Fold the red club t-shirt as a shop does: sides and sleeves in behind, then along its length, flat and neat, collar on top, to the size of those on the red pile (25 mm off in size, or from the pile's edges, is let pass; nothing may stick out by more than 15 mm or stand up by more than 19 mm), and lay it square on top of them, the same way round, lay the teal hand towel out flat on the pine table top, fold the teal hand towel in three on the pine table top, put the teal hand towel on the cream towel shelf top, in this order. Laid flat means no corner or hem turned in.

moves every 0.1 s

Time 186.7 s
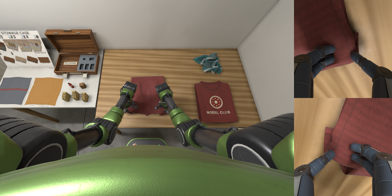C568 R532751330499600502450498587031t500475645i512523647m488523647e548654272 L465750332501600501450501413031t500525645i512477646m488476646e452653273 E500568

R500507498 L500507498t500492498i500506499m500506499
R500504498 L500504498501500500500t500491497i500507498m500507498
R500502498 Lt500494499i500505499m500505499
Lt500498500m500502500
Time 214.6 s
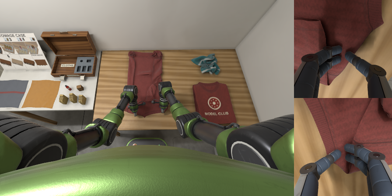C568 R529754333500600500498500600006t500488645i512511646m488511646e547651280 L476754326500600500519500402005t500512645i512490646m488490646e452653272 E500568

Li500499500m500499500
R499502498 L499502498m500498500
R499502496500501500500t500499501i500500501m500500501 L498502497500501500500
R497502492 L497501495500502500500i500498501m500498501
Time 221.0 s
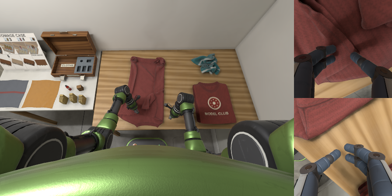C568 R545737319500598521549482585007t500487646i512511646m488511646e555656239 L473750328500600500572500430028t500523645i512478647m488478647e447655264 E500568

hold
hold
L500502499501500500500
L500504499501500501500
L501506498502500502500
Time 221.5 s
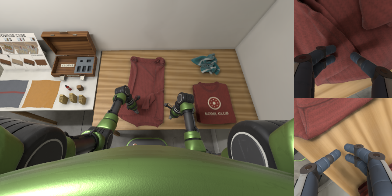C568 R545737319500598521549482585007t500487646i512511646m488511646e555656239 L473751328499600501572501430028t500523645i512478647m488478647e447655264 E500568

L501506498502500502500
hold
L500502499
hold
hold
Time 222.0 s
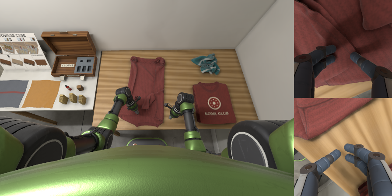C568 R545737319500598521549482585007t500487646i512511646m488511646e555656239 L473753328498600502572503430028t500523645i512478647m488478647e447655264 E500568

hold
L499499500t500496501i500506500m500506500
L498499502
L497500503t500495500m500506500
L496500503t500494500i500506500m500506500
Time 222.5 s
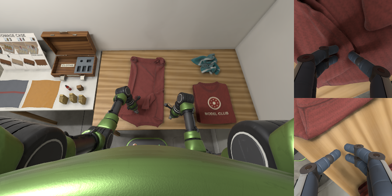C568 R545737319500598521549482585007t500487646i512511646m488511646e555656239 L473753329498600502572503430018t500519646i512483647m488484647e447655265 E500568

L496500502t500494500i500506500m500506500
L497500502t500494500i500506500m500506500
L498500501t500494500i500506500m500506500
L498500501t500494499i500506499m500507499
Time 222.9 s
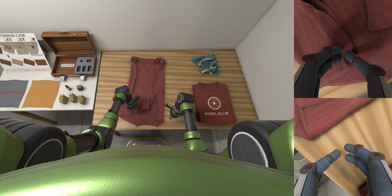C568 R545737319500598521549482585007t500487646i512511646m488511646e555656239 L472753330498600502572503430005t500512646i512490647m488490647e447655266 E500568

Lt500494499i500506499m500507499
Lt500494500i500506500m500507500
Lt500495500
Lt500495500i500505500m500505500
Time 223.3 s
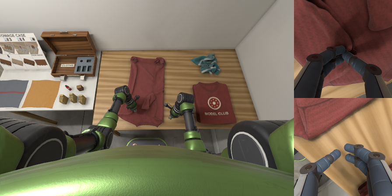C568 R545737319500598521549482585007t500487646i512511646m488511646e555656239 L471753330498600502572503430000t500507646i512496647m488496648e447655266 E500568

Lt500498499i500502499m500503498
Lt500487493i500510495m500512494
Lt500477486i500518490m500520489
Lt500471481i500523487m500525486
Lt500474483m500523487
L500499499i500520488
hold
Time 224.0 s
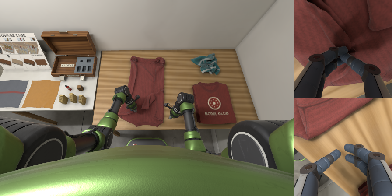C568 R545737319500598521549482585007t500487646i512511646m488511646e555656239 L471753330498600502572503430000t500502644i512500645m488500646e447655266 E500568

hold
hold
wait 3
L499497499
L497494500
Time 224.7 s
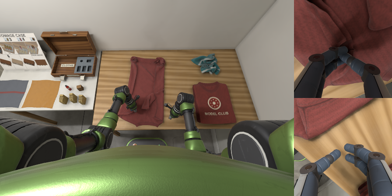C568 R545737319500598521549482585007t500487646i512511646m488511646e555656239 L471752330498600502572503430000t500502644i512500645m488500646e447655266 E500568

L494489500501499499500
L491486501501498498500
L488482501501498498500
L486480502501497499500
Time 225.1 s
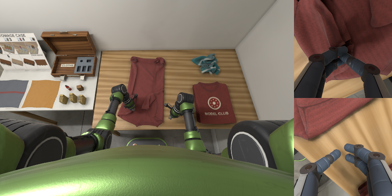C568 R545737319500598521549482585007t500487646i512511646m488511646e555656239 L468747331500600503573503432000t500501643i512500645m488501646e446655263 E500568

L483479502501497499500
L481479502502496500500
L479478503504496500500
L478478503505496500500
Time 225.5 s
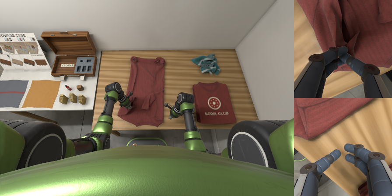C568 R545737319500598521549482585007t500487646i512511646m488511646e555656239 L461740332500600507576504435000t500501643i512500645m488501646e445656258 E500568

L478479504505496500500
L478481504505496500500
L481485503505497500500
L485488502504498500500
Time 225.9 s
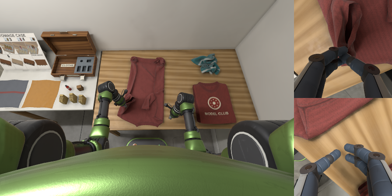C568 R545737319500598521549482585007t500487646i512511646m488511646e555656239 L454733334500599513579508439000t500501643i512500645m488501646e445656254 E500568

hold
L496497500
hold
hold
hold
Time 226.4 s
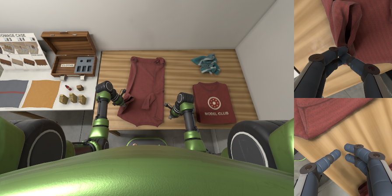C568 R545737319500598521549482585007t500487646i512511646m488511646e555656239 L452732334500599514579508440000t500501643i512500645m488501646e445656252 E500568

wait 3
R499500500i500501500m500501500
R496499501500501500500t500491499i500510500m500510500 L497499500500499500500
R491498503499503501500t500490499i500511500m500511500 L493499501500498500500
R485498505499506502500t500492500 L488499502500497500500
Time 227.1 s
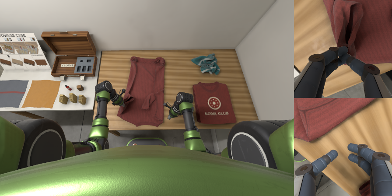C568 R544737319500598520551482584023t500479645i512519646m488519646e555656240 L451732334500599514580508441000t500501643i512500645m488501646e444656253 E500568

R480497508499508502500 L485500502500496499500
R475497510499509502500 L482500503500495499500
R472497511498510502500 L480500503501495499500
R471498511498510502500 L479499503501494500500
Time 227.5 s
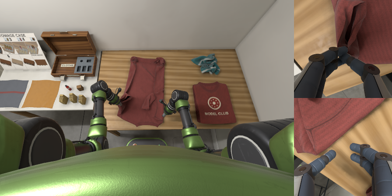C568 R535736323500598519561485578027t500477646i512522646m488522646e556656243 L445732335500599514584508446000t500501643i512500645m488501646e444656254 E500568

R471498511497510502500 L478499503500494500500
R471499510498510502500 L479499504500494500500
R471499510497510502500 L480500504500494499500
R470499510497510502500 L481502504499494499500
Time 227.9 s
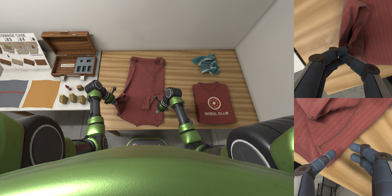C568 R525736327501599515570489571027t500477646i512522646m488522646e556656249 L437732337500599514587507452000t500501643i512500645m488501646e443656256 E500568

R470499510497509502500 L481504504499494499500
R469501510497509502500 L481507504498494500500
R468502510497509502500 L481510504497493500500
R468503511497509502500 L482512504496493500500
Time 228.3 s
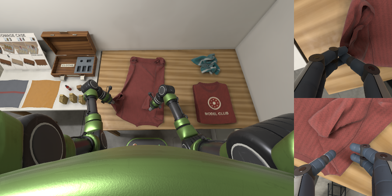C568 R513737331500599511578493563027t500477646i512522646m488522646e554656256 L431735338500599511591505459000t500501643i512500645m488501646e441656260 E500568

R468505511496509502500 L482514504496493500500
R469507510496508501500 L483514503496493500500
R471508508496508501500 L483514501496493500500
R476509507496507501500 L484513500496494499500
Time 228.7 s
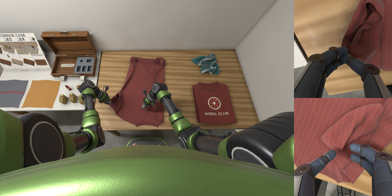C568 R502739334500600506584496554027t500477646i512522646m488522646e550655264 L424741339500600506594502467000t500501643i512500645m488501646e439655266 E500568

R480512505496507501500 L485512500497494499500
R485516504496506501500 L486511499497494500500
R489519502497505500500 L488509499497494500500
R493519501498504500500 L491507499497495500500
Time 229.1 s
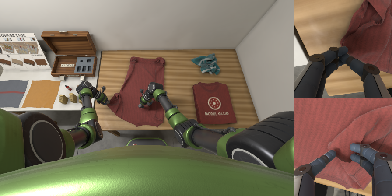C568 R497745335500600501587499548027t500477646i512522646m488522646e546653271 L419745339500600502596500473000t500500643i512501645m488502645e436653270 E500568

R496516500499503500500 L494505500498497500500t500478485m500519488
L497503499
R500503500
R500500499 Lt500505503i500495502m500494502
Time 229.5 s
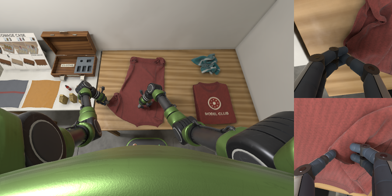C568 R496749336500600500588499547027t500477646i512522646m488522646e544653274 L418746339500600500597500475000t500500643i512501645m488502645e434653272 E500568

hold
Lm500495501
Lt500504501i500498500m500497500
Lm500497500
Lt500503500i500499500m500498500
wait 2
Lt500502500i500499500m500499500
R501500499 Lm500498500
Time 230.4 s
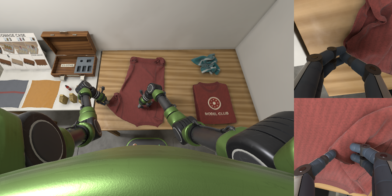C568 R496749336500600500588500547027t500477646i512522646m488522646e544652274 L418746339500600500597500475000t500502643i512497646m488498645e434653273 E500568

R501502499 Li500499500
R501505499500500499500 Lt500503501
R500507499501500498500 Lm500497501
R500508499
